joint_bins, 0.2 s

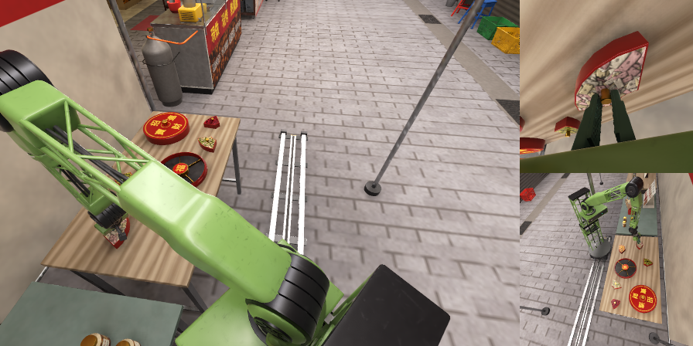R joints -18 62 121 5 -30 1, 795 231 852, 46 11 -88, -23 97 0, 17. Torso joints 863. Base. Camera -4 141 1782, 48 -46 -75, -69 -72 0

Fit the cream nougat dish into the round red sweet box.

138 121 133 122 130 127 0 128 128 128 128
